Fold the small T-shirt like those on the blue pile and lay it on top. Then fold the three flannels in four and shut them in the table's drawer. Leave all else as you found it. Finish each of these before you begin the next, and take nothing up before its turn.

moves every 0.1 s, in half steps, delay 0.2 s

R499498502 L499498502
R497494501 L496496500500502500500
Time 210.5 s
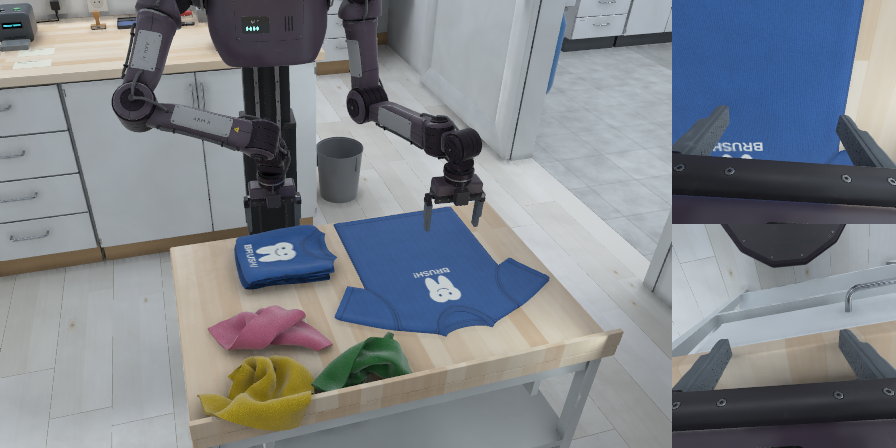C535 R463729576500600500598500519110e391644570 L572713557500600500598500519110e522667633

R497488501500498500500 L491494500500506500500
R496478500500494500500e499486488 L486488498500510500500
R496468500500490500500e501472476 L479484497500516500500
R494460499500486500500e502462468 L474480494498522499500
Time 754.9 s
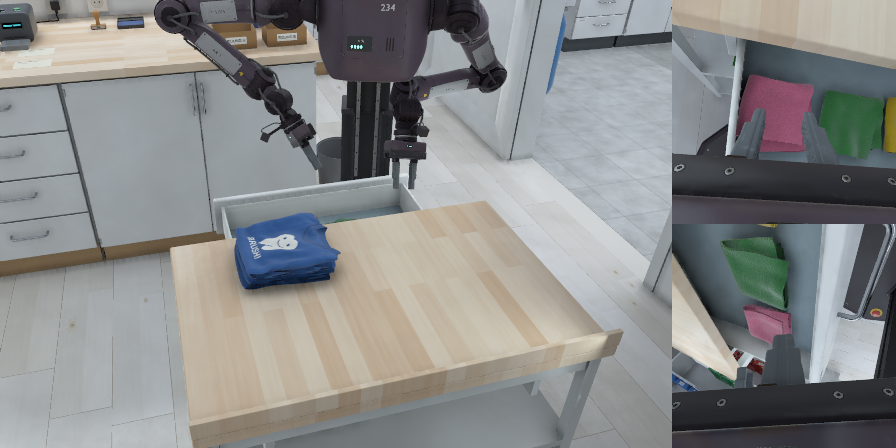C535 R491722639551580468475549583000e395621667 L550727623497585447406480472037e616670698

R519528468512504518500
R517528470514504520500
R515530472516504520500
R515530474519504522500
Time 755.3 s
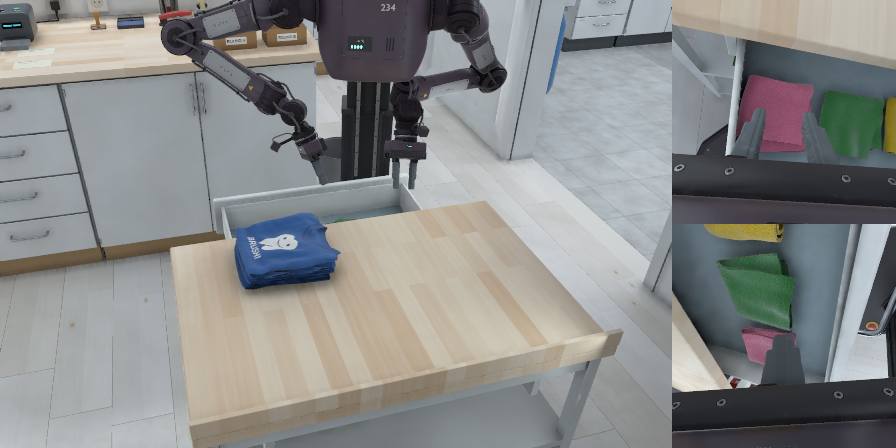C535 R496729630539588473474539588000e398637664 L550727623497585447406480472037e616670698

R515532474519504524500
R513532476519504526500
R510532480519502524500
R510530484517502522500
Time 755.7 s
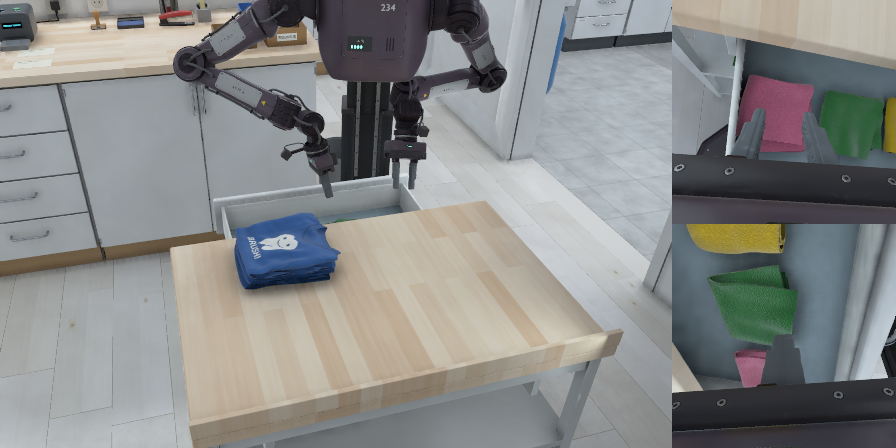C535 R499736624523596484472523593000e407655656 L550727623497585447406480472037e616670698

R508530490514502518500e567546452
R504532494510502514500e549524455
R500536498508502512500e531510461
R500538500506500510500e523506475
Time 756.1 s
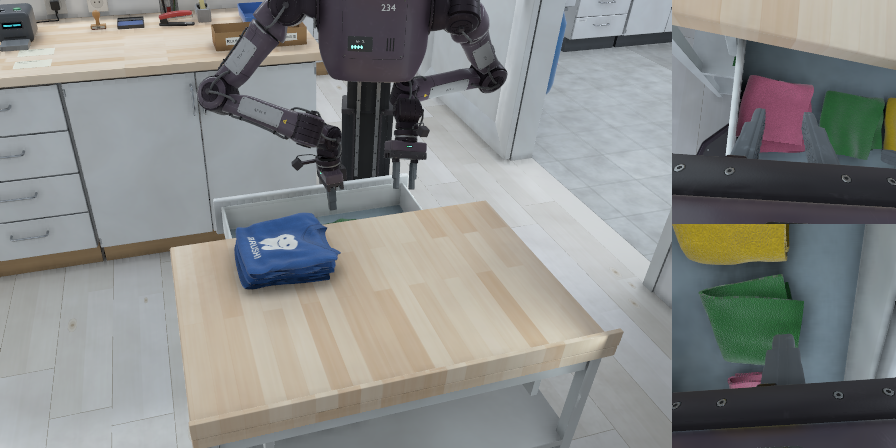C535 R501743619508600495472507596000e423670645 L550727623497585447406480472037e615670698

R500534500504500506500
R500526500502500504500
R500514502
hold
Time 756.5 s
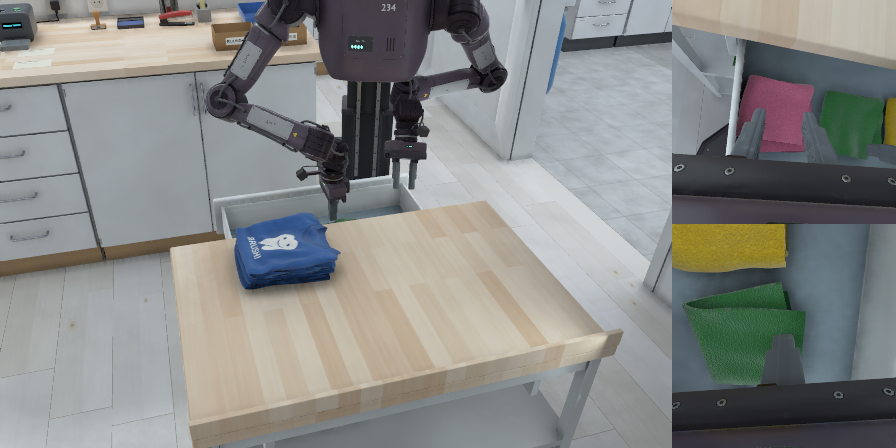C535 R501752618501600500472501596000e429672639 L550727623497585447406480472037e616670698

hold
hold
R500502502
R500506502
R500512502
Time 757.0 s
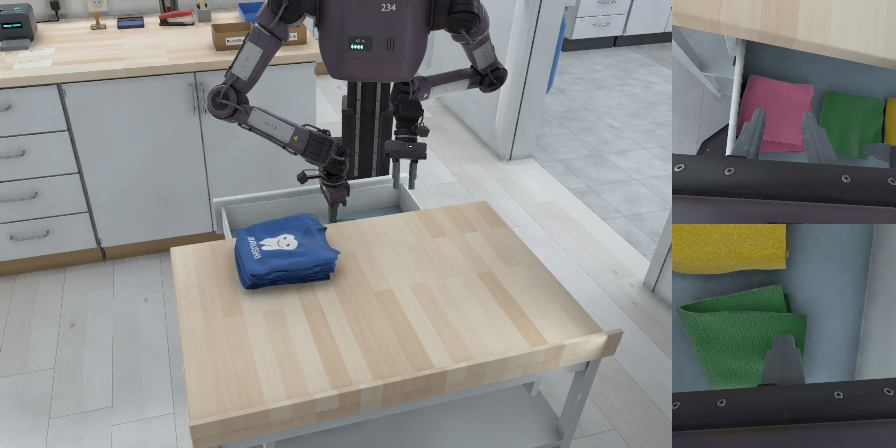C535 R501753618500600500472500596000e429672640 L550727623497585447406480472037e616670698

R498514502
R498516502
R498514502
R500512502
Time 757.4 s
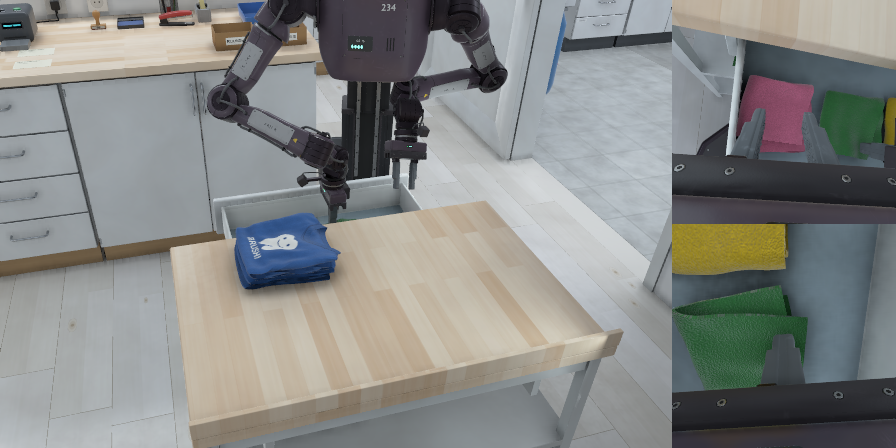C535 R500756618500600500472500596000e429672640 L550727623497585447406480472037e616670698

R500508502
hold
R500500500
hold
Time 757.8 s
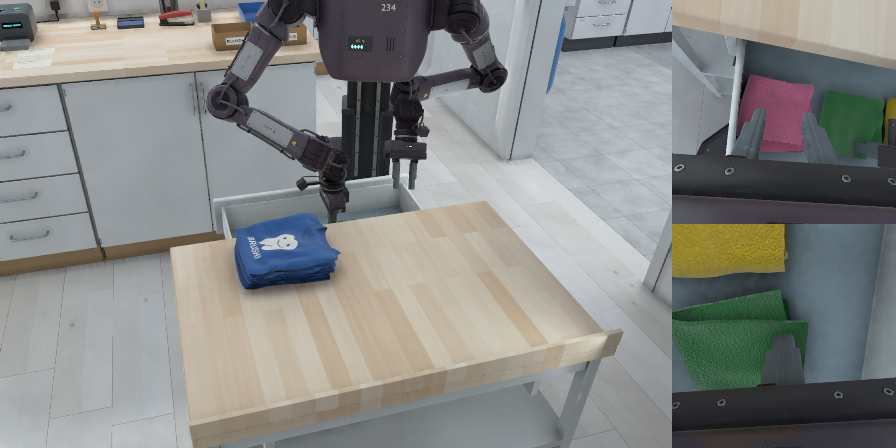C535 R500758618500600500472500596000e429672640 L550727623497585447406480472037e616670698

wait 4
R498500500
R494500498
R492500494
R490500494
R488500494
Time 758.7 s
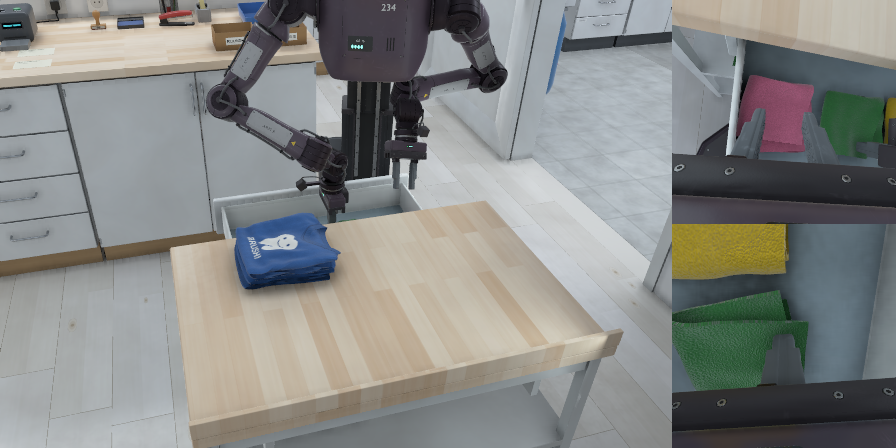C535 R500758618500600500472500596000e428672640 L550727623497585447406480472037e616670698

R490500494
R490500492
R490500494
R492500494
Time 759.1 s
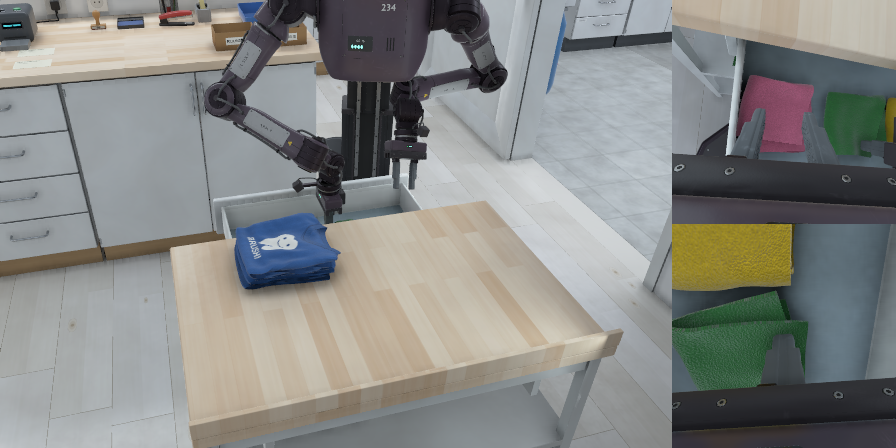C535 R497758616500600500472500596000e427670640 L550727623497585447406480472037e616670698

R494500496
hold
R498500500
hold
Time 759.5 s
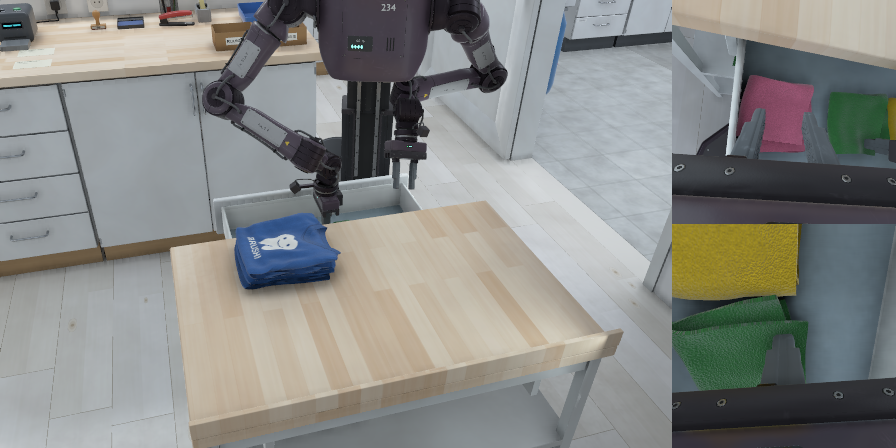C535 R496758615500600500472500596000e426670640 L550727623497585447406480472037e616670698

hold
hold
R500492502
R500486502
R498478502502500500500
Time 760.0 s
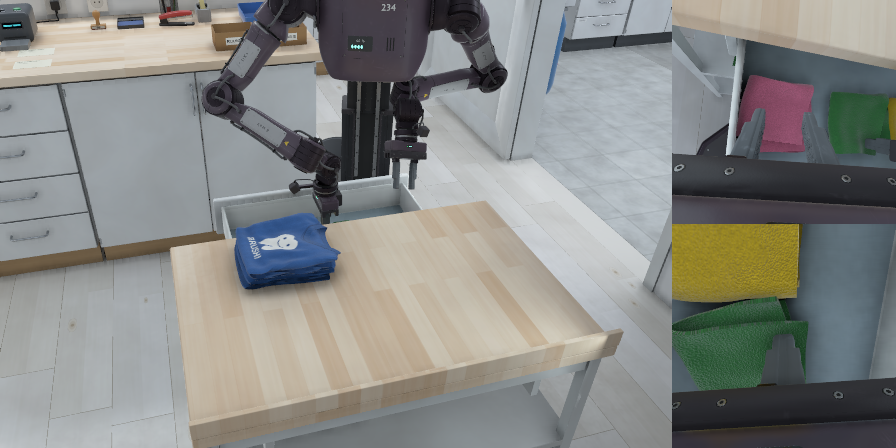C535 R496758615500600500472500596000e426670640 L550727623497585447406480472037e616670698

R498470502
R500468502
R500470502
R500474502
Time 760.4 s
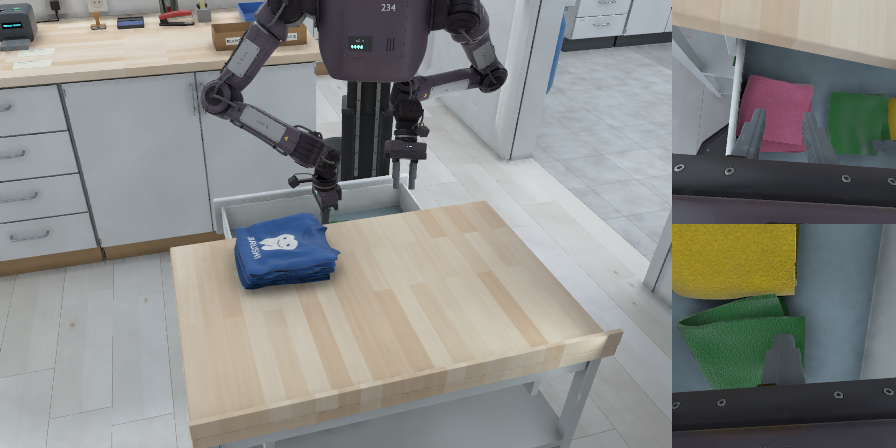C535 R495753615500600501472500596000e425669640 L550727623497585447406480472037e616670698

R500482502e500494484
Re500494484
hold
R500498502
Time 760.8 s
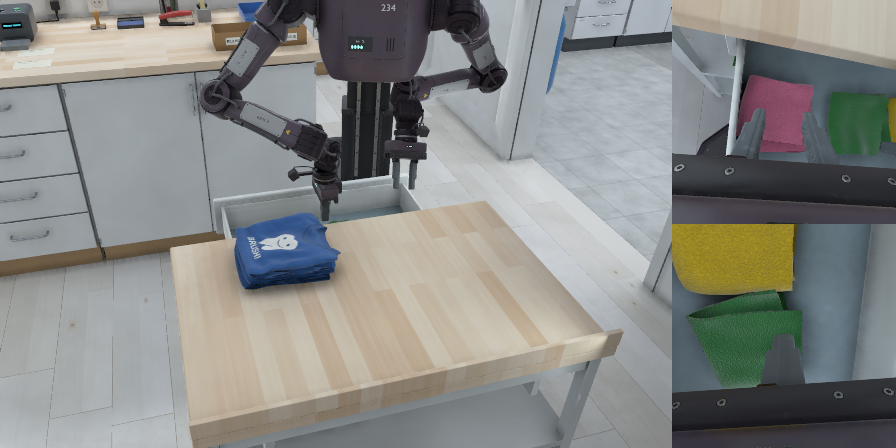C535 R495748615500600501472500596000e425668637 L550727623497585447406480472037e616670698

hold
R500500502
R500506502
R502512502
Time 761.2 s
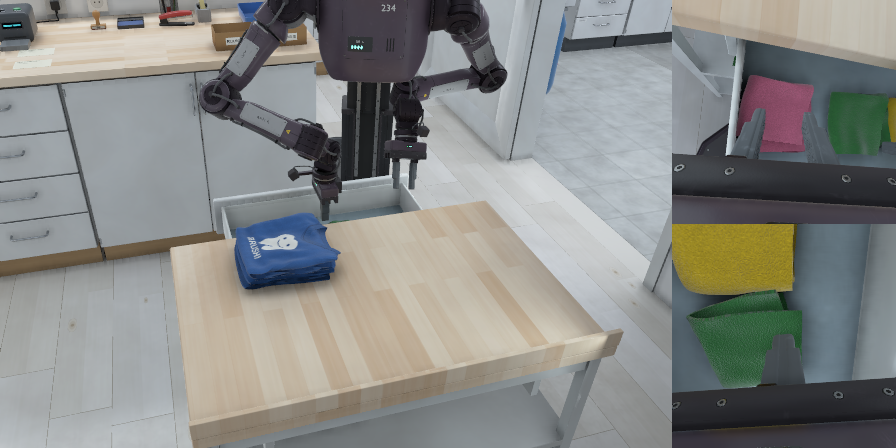C535 R495748615500600501472499596000e425668637 L550727623497585447406480472037e616670698

R502520500
R502528500
R500530500498500500500
R500528502
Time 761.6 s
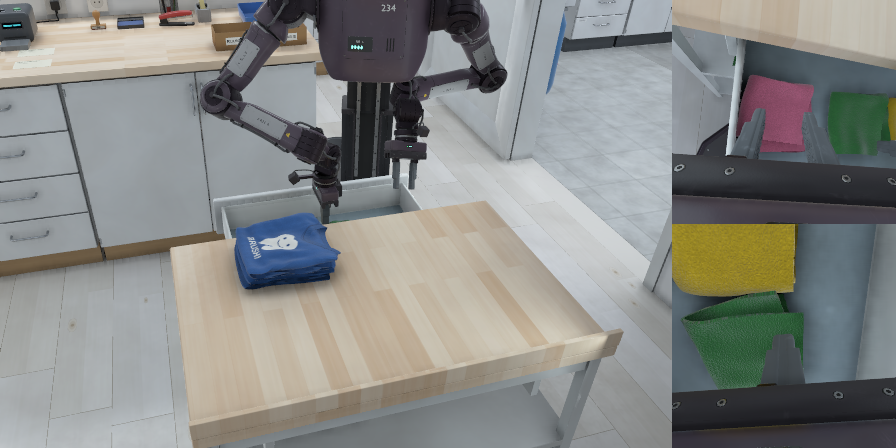C535 R495752615500600501472499596000e425668638 L550727623497585447406480472037e616670698

R500524502
R502516502
hold
hold
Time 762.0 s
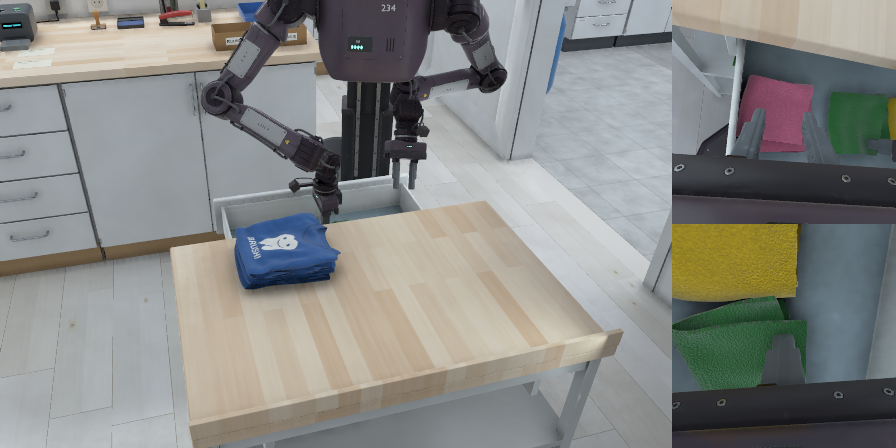C535 R495758615500600500472500596000e426669639 L550727623497585447406480472037e616670698

hold
R500500500
hold
R502500502
R504500504
R508500506
R510500506
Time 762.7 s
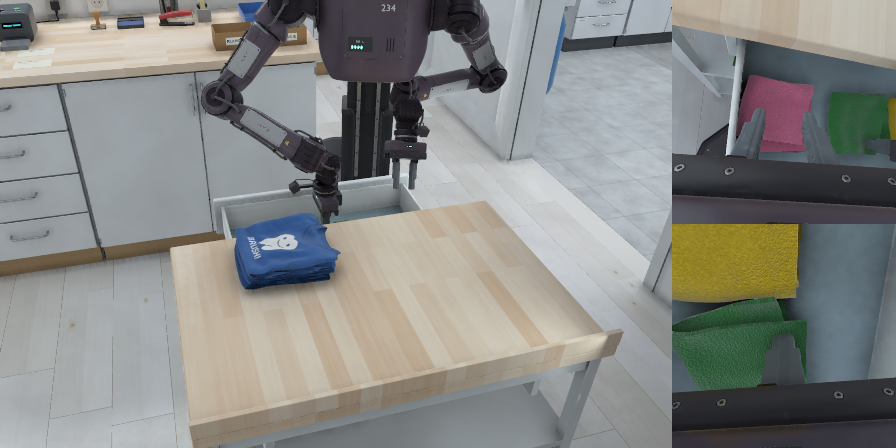C535 R496758615500600500472500596000e426669639 L550727623497585447406480472037e616670698

R512500508
R514500508
R516500508
R514500508
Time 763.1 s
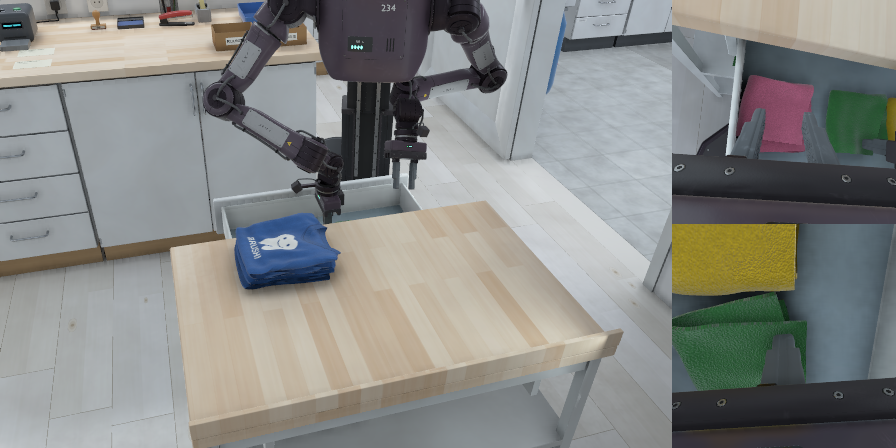C535 R497758616500600500472500596000e427670639 L550727623497585447406480472037e616670698

R512500508
R512500508
R508500506
R506500504
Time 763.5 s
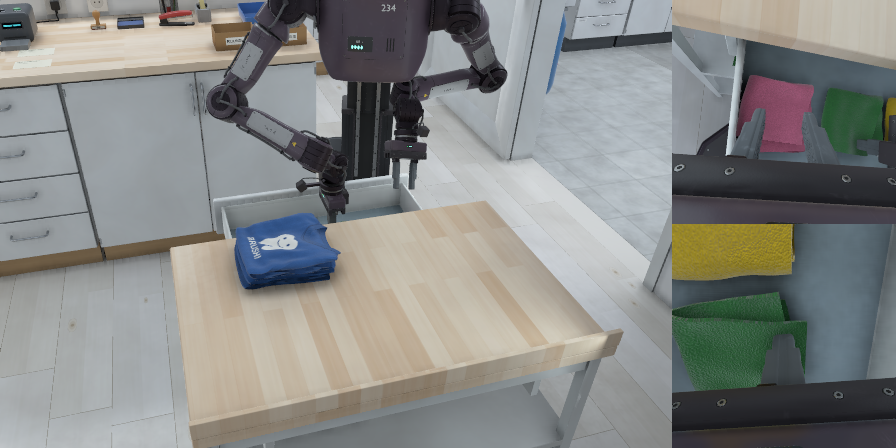C535 R500758617500600500472500596000e429672639 L550727623497585447406480472037e615670698

hold
hold
hold
R500492502
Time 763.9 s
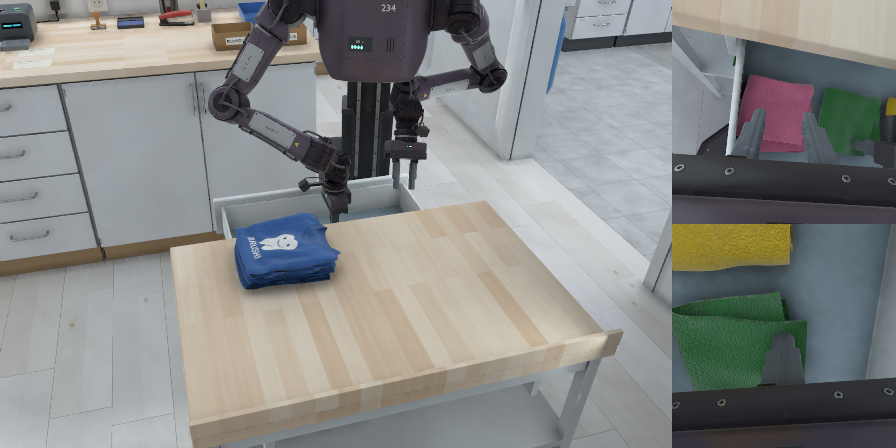C535 R502758618500600500472500596000e430672639 L550727623497585447406480472037e615670698

R498484504
R498480504
R498480506
R496484510502500502500
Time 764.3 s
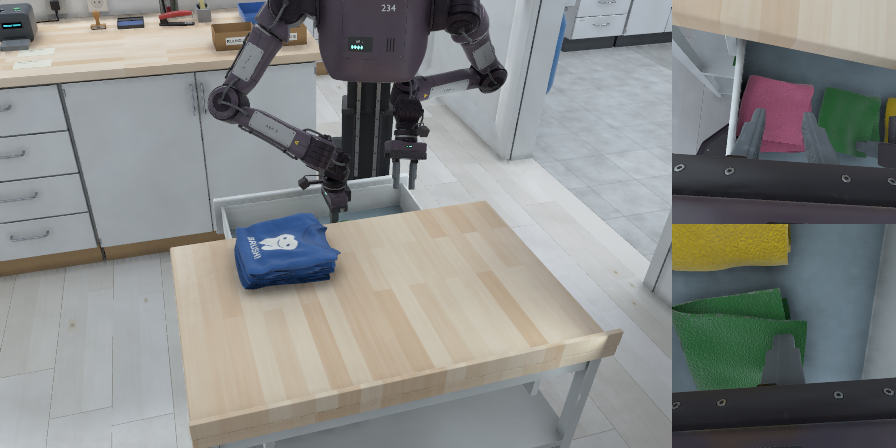C535 R502756618500600500472500596000e430672639 L550727623497585447406480472037e616670698

R494490514506500502500
R494496520508500504500
R495498522510500504500e510498486
R494496520510500504500e508494480
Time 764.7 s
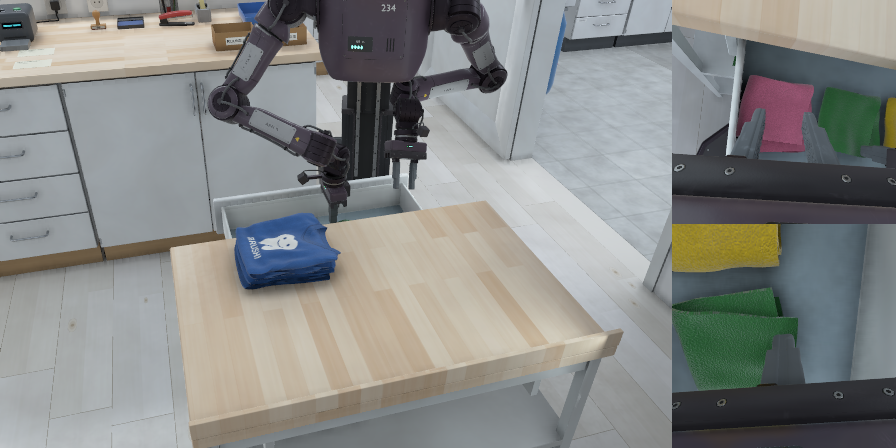C535 R501753620499600503472497596000e430672639 L550727623497585447406480472037e616670698

R494496514508500502500e506494482
Re504498490
hold
hold
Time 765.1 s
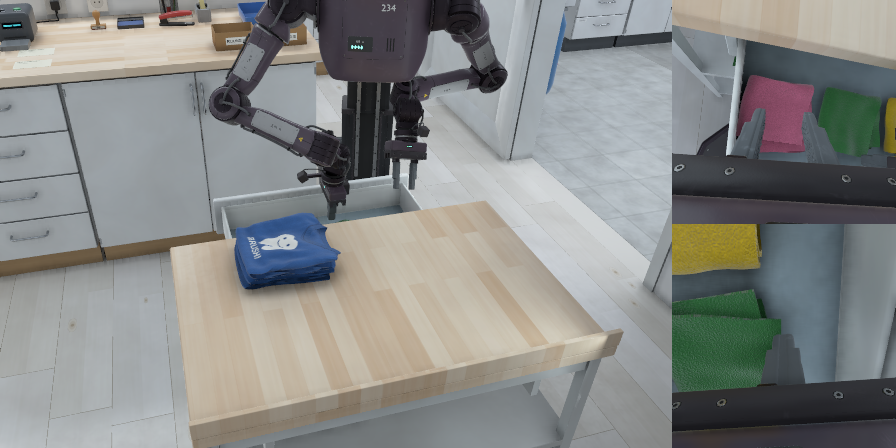C535 R500753624497600509472490596000e431671635 L550727623497585447406480472037e616670698

R500504500500500500500
R500508500e502494490
R500514502e500490486
R498518500e500492488
R496520498
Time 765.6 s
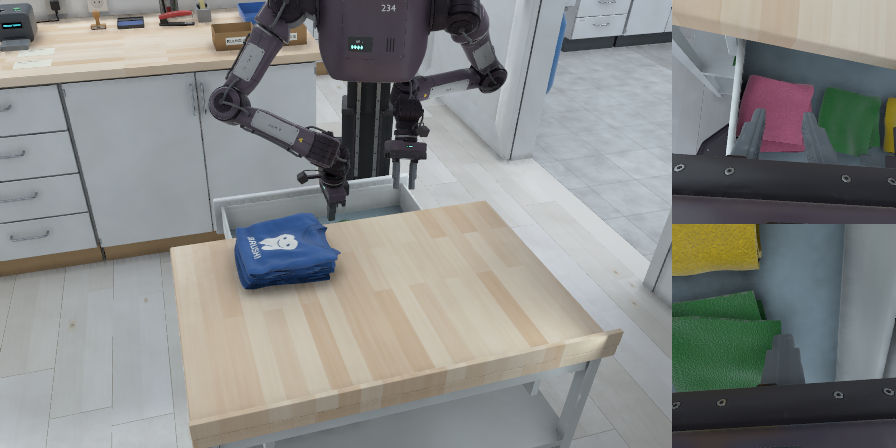C535 R500754624497599510472490595000e431671635 L550727623497585447406480472037e616670698

R498518500502498500500
R498514502
R500510500500500500500
hold
